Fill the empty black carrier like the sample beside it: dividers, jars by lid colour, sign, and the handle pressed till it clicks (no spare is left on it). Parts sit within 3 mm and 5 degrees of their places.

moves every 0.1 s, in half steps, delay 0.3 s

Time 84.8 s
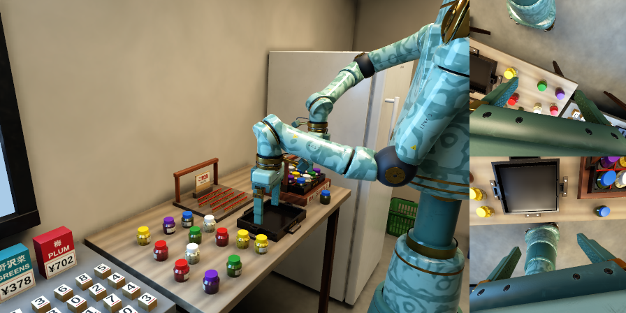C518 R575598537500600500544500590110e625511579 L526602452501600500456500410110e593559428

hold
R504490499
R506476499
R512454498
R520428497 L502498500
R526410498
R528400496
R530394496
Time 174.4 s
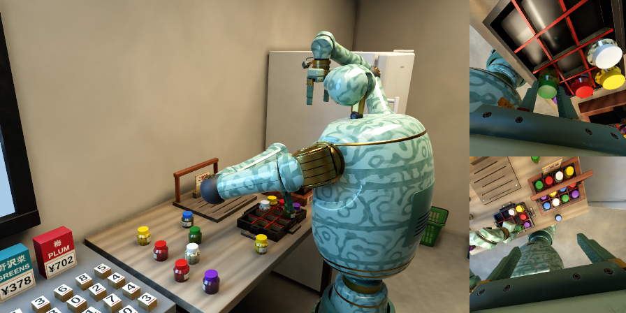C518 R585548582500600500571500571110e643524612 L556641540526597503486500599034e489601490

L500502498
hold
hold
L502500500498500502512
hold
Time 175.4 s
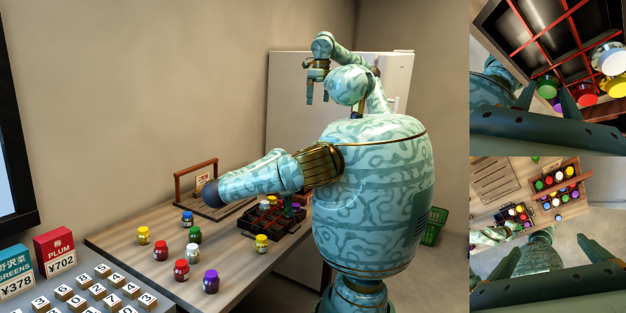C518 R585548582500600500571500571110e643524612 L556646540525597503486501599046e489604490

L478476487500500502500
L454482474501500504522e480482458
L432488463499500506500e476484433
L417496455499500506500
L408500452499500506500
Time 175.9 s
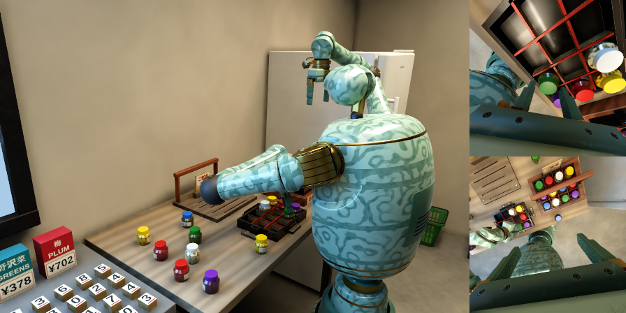C518 R585548582500600500571500571110e643524612 L554642539525597503486500599046e487600489

L406500451499500506500
L408500450499500506500
L406500451499500506500
L408500450497500506500
L408500450497500506500
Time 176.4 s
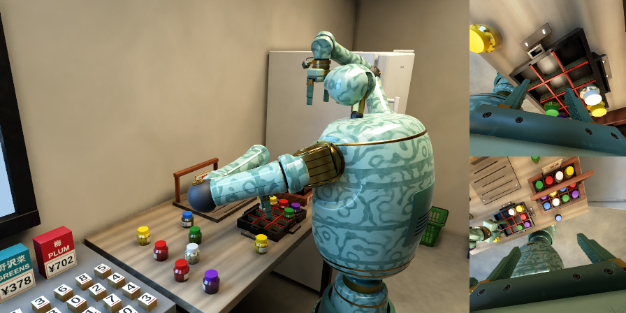C518 R585548582500600500571500571110e643524612 L531640527520598503486500599068e482595465

L408500452499500506500
L406500451499500506500
L408500450499500506500
L408500450499500506500
L410500452499500506500
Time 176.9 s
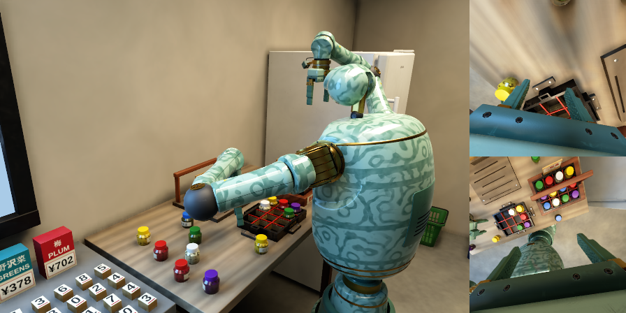C518 R585548582500600500571500571110e643524612 L505640513515599502486500599068e484588441

L408500452499500506500
L406500451499500508500
L406500451499500508500
L408500452499500506500
L408498452499500506500
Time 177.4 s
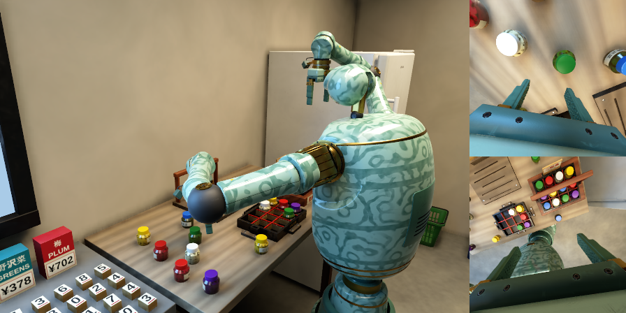C518 R585548582500600500571500571110e643524612 L480640500510600501486500599068e488583428

L413500454499500508500
L421502459499500508500
L443502470499500506500
L465504483499500506500
L483502494
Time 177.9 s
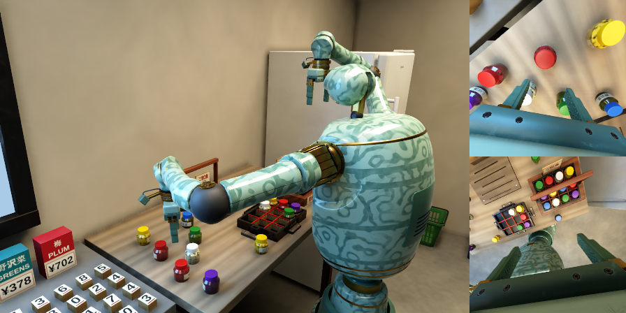C518 R585548582500600500571500571110e643524612 L455640487504600501486500599068e490580425

hold
hold
L502500500
L500504500
L500520500
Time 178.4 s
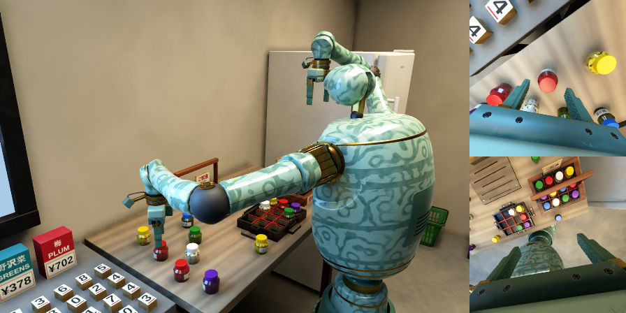C518 R585548582500600500571500571110e643524612 L445641482500600500486500599068e490581425

L502534502498500502500
L502530502
L500516500500500500460
L500506500
hold
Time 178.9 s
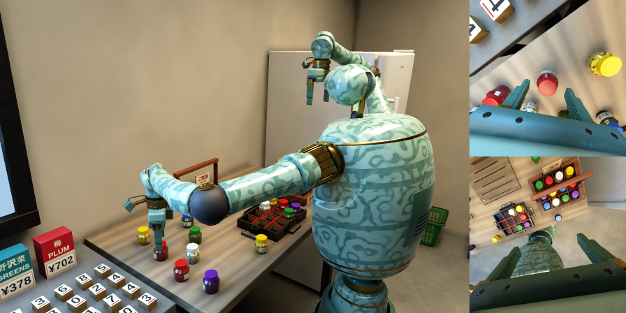C518 R585548582500600500571500571110e643524612 L445645482500600500486500599068e490582426

L502502500
L502498500
L502486498500500500491
L500468500
L507442505
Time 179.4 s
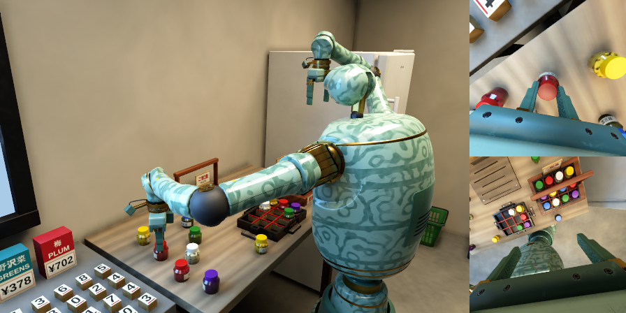C518 R585548582500600500571500571110e643524612 L446647482500600499486500599035e490583426

L518422512
L538426529
L557444546
L573470558
L582488563
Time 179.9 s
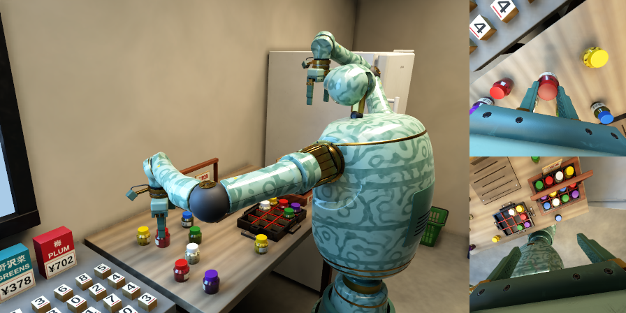C518 R585548582500600500571500571110e643524612 L448634484499600500486500599034e490580425

L584496565
L586498565
L586500565
L584500565
L584500565
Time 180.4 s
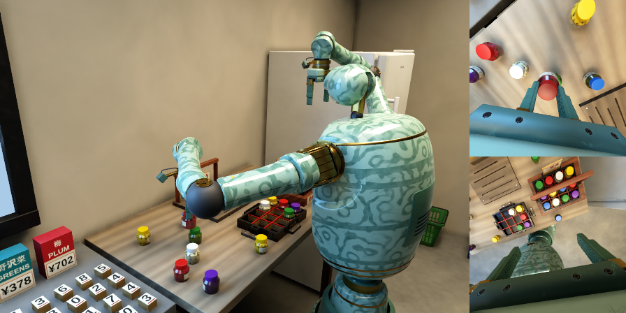C518 R585548582500600500571500571110e643524612 L469628501499600499486500599034e487581430

L584498565
L584498565
L586498567
L586500565
L584500565
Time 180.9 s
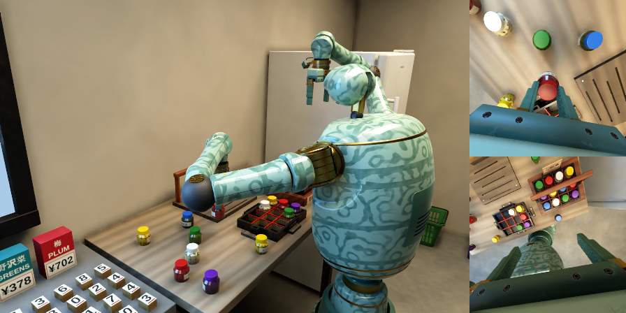C518 R585548582500600500571500571110e643524612 L492628518499600499486501599034e482584446

L582500565
L582504563
L575518556
L561532548
L538536529
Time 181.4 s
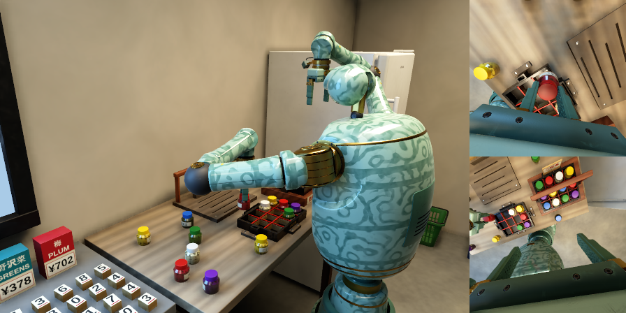C518 R585548582500600500571500571110e643524612 L515629537499600499486501599034e480585472

L516530512
L504516501
hold
L500500498
hold
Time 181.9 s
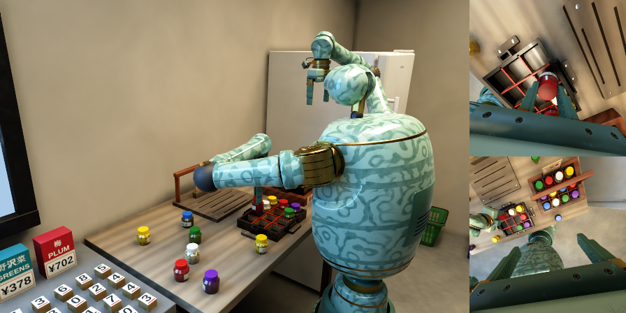C518 R585548582500600500571500571110e643524612 L526637545500600499486501599034e484590488

hold
L500504500
L500512498
L500516498
L500518500502500500500
L500524500
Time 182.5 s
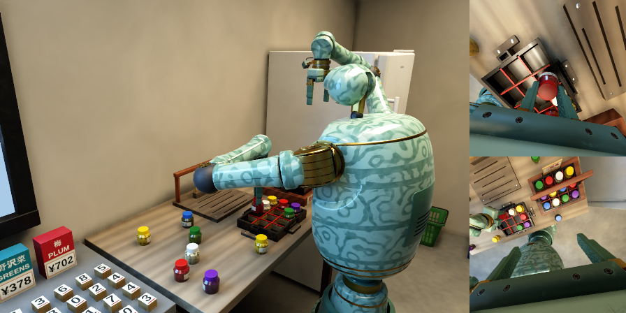C518 R585548582500600500571500571110e643524612 L526637545500600499486501599034e484591487

L500528500e507530495
L500524500
L502518500
L502510498
hold
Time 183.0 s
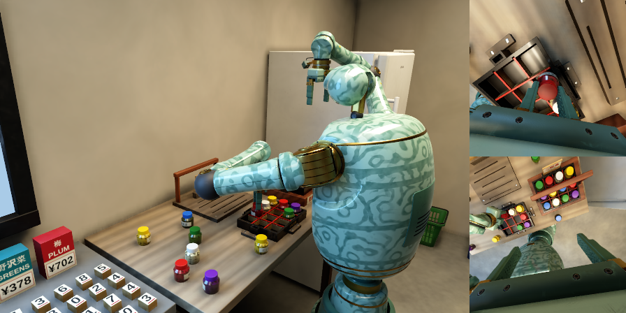C518 R585548582500600500571500571110e643524612 L526643545500600500486500599034e485596486

hold
hold
L500502500500500500512
hold
hold
hold
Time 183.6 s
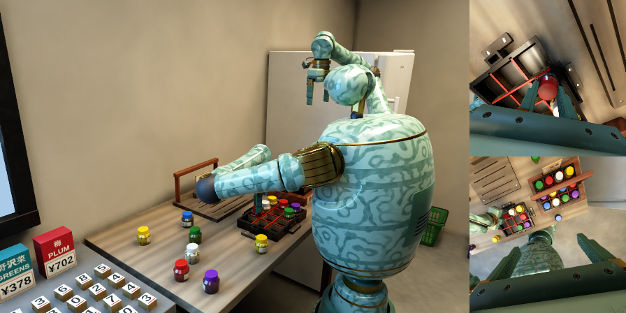C518 R585548582500600500571500571110e643524612 L526646545500600500486500599034e486598485

L502490498
L502476498
L500466488499504496500
L502460469498512486500
L502464443497518480522
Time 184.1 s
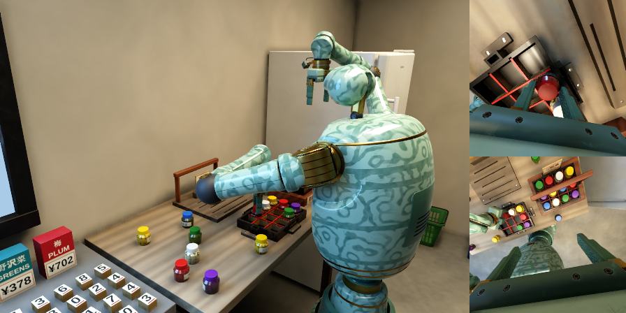C518 R585548582500600500571500571110e643524612 L526646545500600500486500599046e486598485

L502480417499518480500
L500490401499518480500
L499496393497518478500
L501498393497520478500
L501498393497520478500
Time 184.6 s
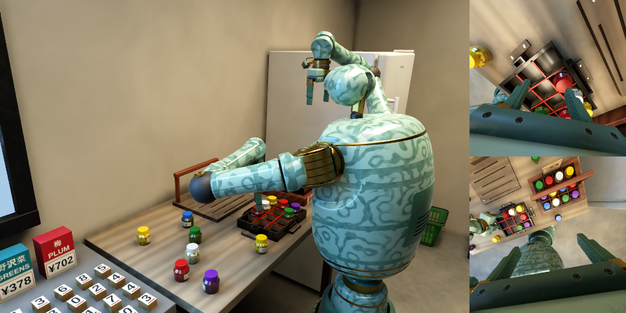C518 R585548582500600500571500571110e643524612 L526637534512599499497502600068e482594473

L500502397497518478500
L500506403497518478500
L501510423497520480500
L503516449497520480500
L503514475498514484500
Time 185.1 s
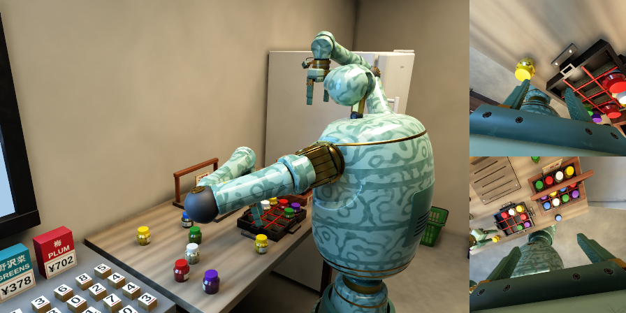C518 R585548582500600500571500571110e643524612 L526637505531595494516501599068e484590440

L501506492497506492500
hold
L500500500500500500500
hold
hold
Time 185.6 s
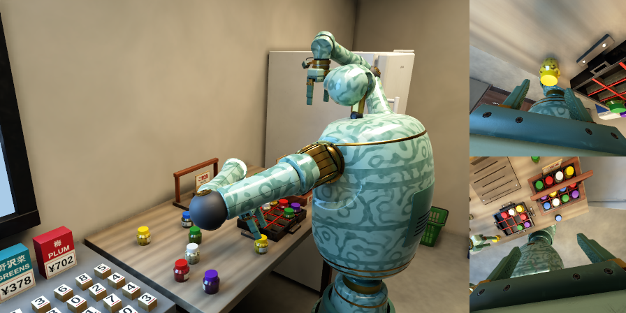C518 R585548582500600500571500571110e643524612 L526640493544589487529500596068e489587429

L500520502
L502536502
L500530502
L500516500500500502460
L500508500
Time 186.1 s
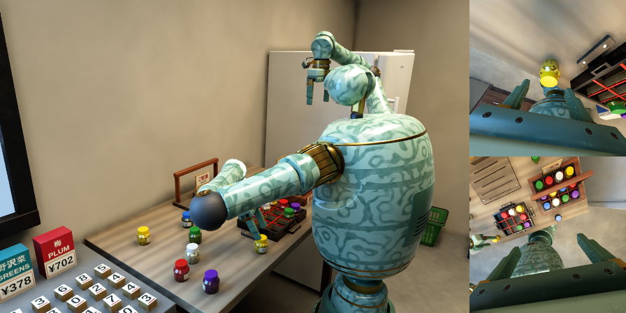C518 R585548582500600500571500571110e643524612 L526642493544589487529500596068e489588429

hold
hold
L500498500500498500500
L500488500500492500492
L503472504500488500500
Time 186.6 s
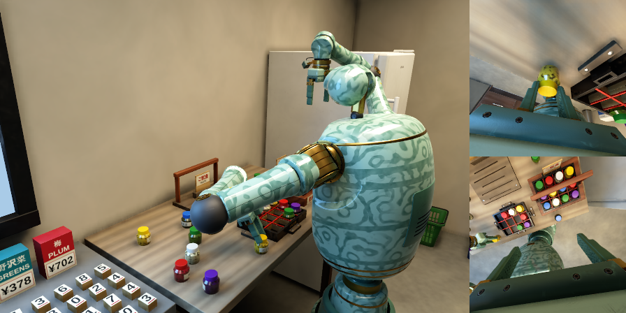C518 R585547582500600500571500571110e643524612 L526646493543589487529500596034e489590430

L506450513500484500500
L508436525500484500500
L511440551500484500500
L519456574500484498500
L522474588500484498500
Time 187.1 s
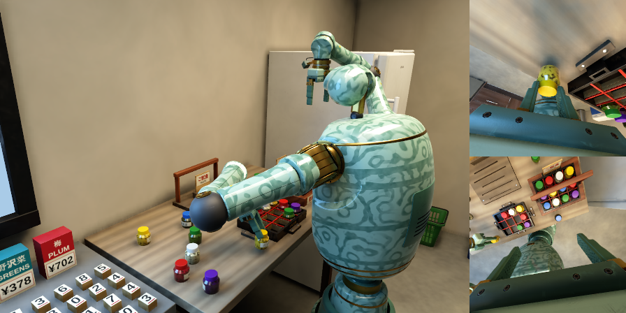C518 R585548582500600500571500571110e643524612 L527640495544589490521500598034e489588429

L524490596502484500500
L524498598502484500500
L524502596502482500500
L522512588502482500500e506532584
L519520576502484500500
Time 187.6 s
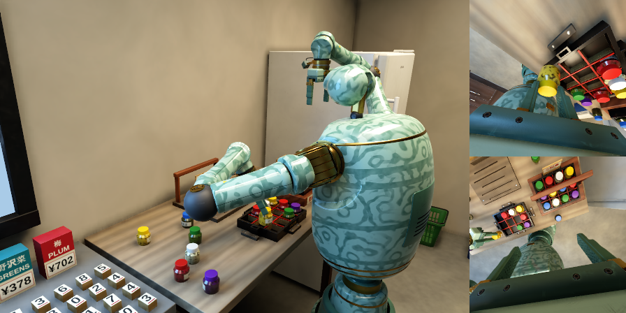C518 R585548582500600500571500571110e643524612 L531630515545589497506501600034e483592449

L511524551502484500500
L505522523502484502500
L503514508
L500504500500496500500
L500500500
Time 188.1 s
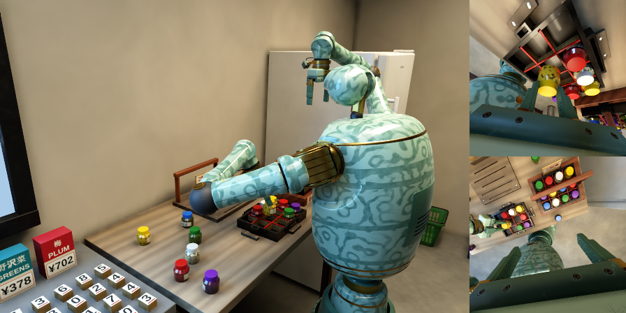C518 R585548582500600500571500571110e643524612 L537634536546589504491501600034e483599469

hold
hold
L500506498
L500512498
L502516498
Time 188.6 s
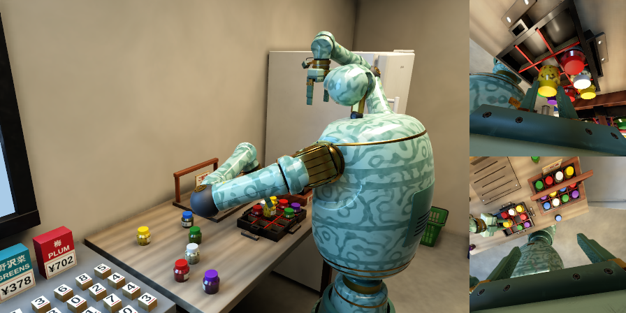C518 R585548582500600500571500571110e643524612 L537636537545589506486500599034e484601469

L500520498
L500524500
L500528500
L500524500
L502518500
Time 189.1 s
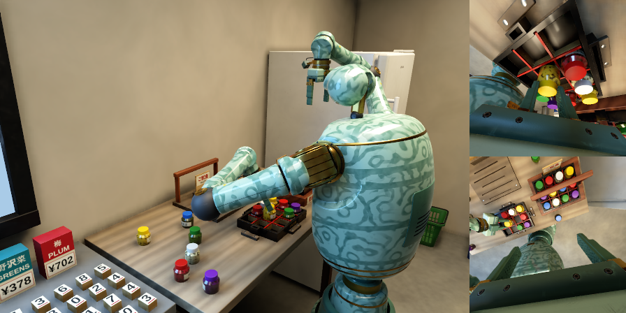C518 R585548582500600500571500571110e643524612 L537640537545589506486500599034e485603468

L502510500
hold
hold
hold
L500502498500500502512
hold
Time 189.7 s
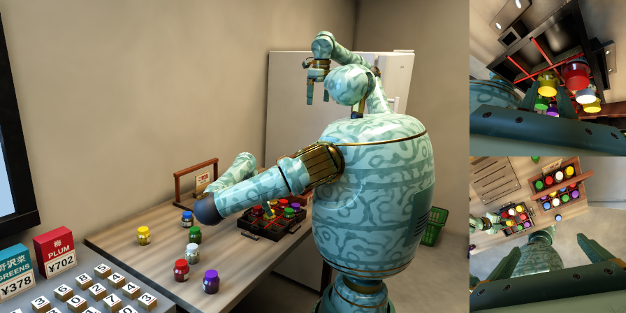C518 R585548582500600500571500571110e643524612 L537645537545589506486500599034e486606467

hold
hold
L500490500
L500478500
L493468493500500502500
L477464479499500508500
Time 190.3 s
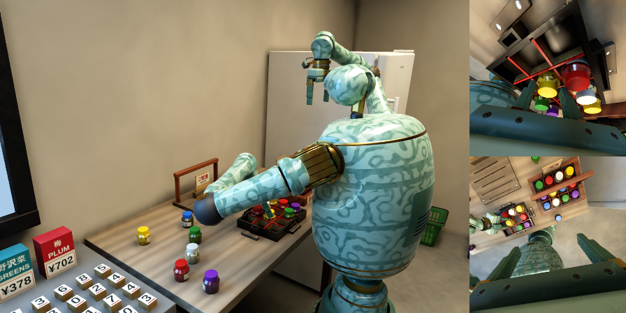C518 R585548582500600500571500571110e643524612 L537645537545589506486500599046e486606467

L456472460498500512522
L437484442498500512500
L428492431498500512500
L423498428498500514500
L423500428498502514500
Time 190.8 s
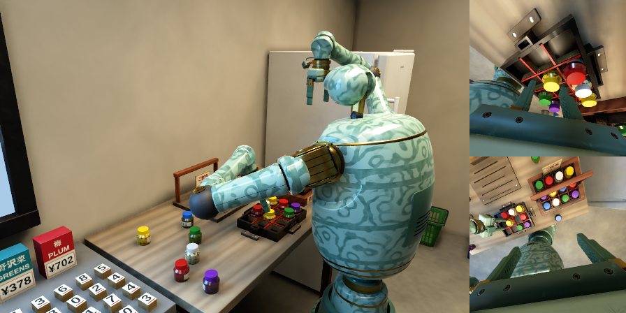C518 R585548582500600500571500571110e643524612 L531638532539592506486500599054e483599463

L423502428496502513500
L421502428496500513500
L421500428498500514500
L421500428498500514500
L423500430496500515500
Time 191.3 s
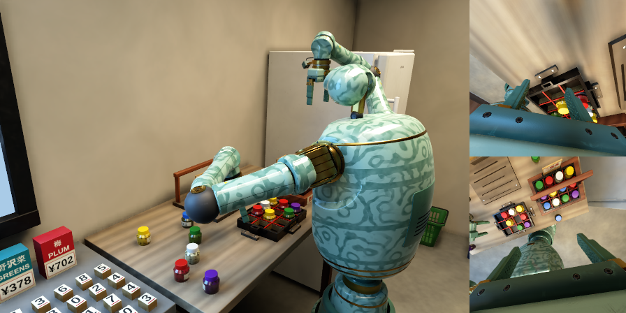C518 R585548582500600500571500571110e643524612 L511637513528596504486500599068e485589440

L423500430496500515500
L421500428498500514500
L426504432498500512500
L430508435498500514500
L444512449498500514500
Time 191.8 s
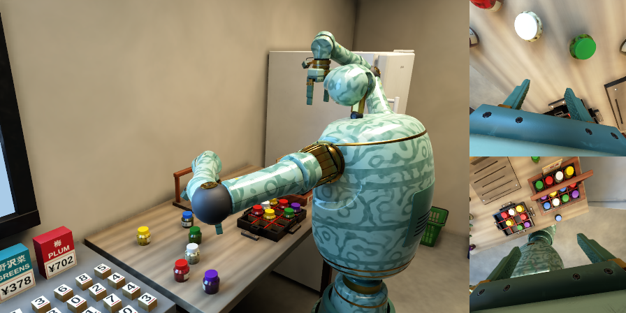C518 R585548582500600500571500571110e643524612 L489637494515599502486500599068e492579421

L466516471498500514500
L484514486497500510500
L495506495
hold
L500500500500500502500
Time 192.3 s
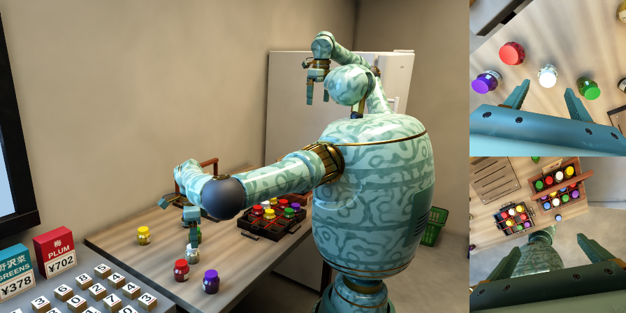C518 R585548582500600500571500571110e643524612 L472640479503600501486500599068e498571413

hold
hold
L500520502
L498538502500498500500
L498532502
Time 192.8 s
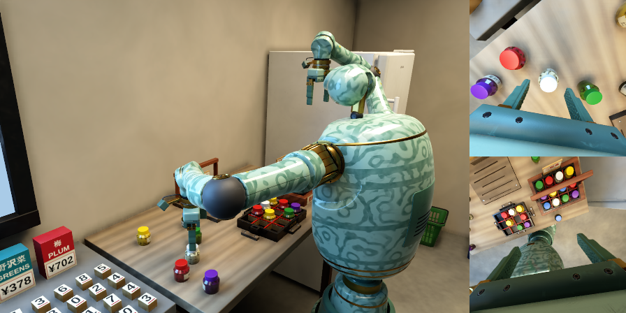C518 R585548582500600500571500571110e643524612 L471641478500600500487500599068e498571413

L500516502500500500460
L500506500
L500502500
hold
L500498500
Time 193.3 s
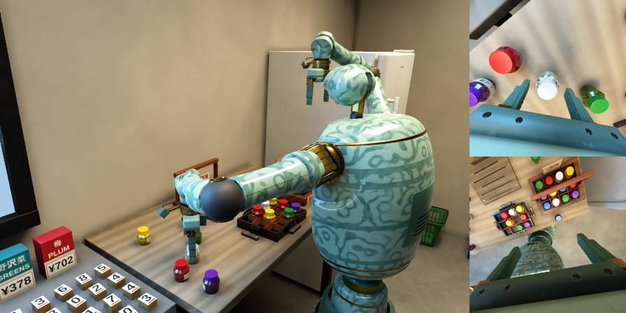C518 R585548582500600500571500571110e643524612 L471647479500600500486500599063e497573414

L500486500
L502466500500500500490
L509440505
L518422514
L537428533500500500500
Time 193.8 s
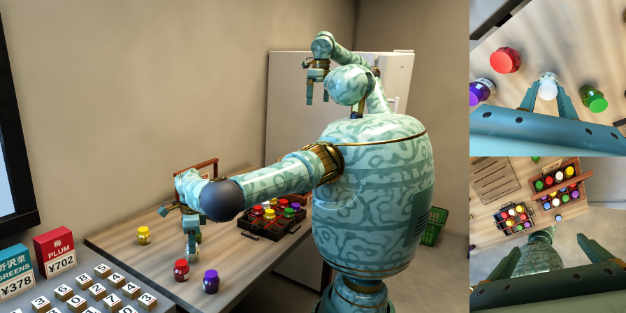C518 R585548582500600500571500571110e643524612 L471646479500600500486500599035e497573414

L556446553
L568472565
L577490570
L581498571
L581498571
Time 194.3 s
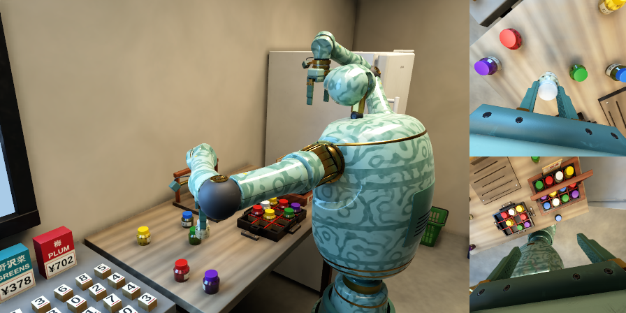C518 R585548582500600500571500571110e643524612 L481629488500600500486500599035e496573416

L582498569
L586500565
L591500558
L596498553
L598498549
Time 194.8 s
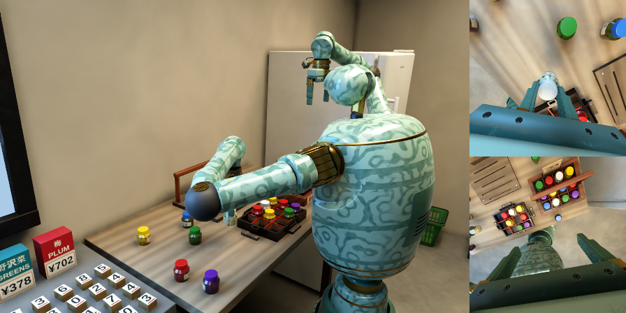C518 R585548582500600500571500571110e643524612 L503628507500600500486500599035e485585436

L599498545
L599500543
L597504541
L590518538
L573532534
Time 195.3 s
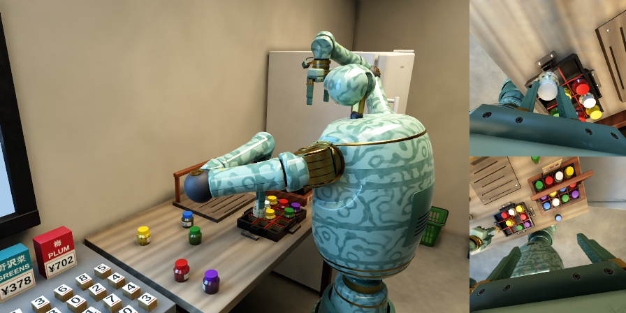C518 R585548582500600500571500571110e643524612 L529628521499600500486500599035e480588467

L545536520
L519532507e516538512
L506518501
L502506500
hold
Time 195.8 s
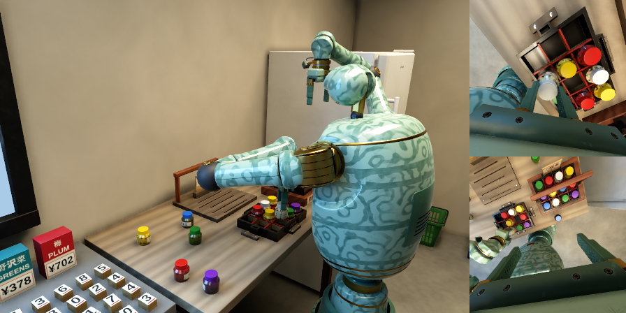C518 R585548582500600500571500571110e643524612 L547635529499600500486500599035e486591493

hold
L500506498
L498512498
L498516498
L500518500
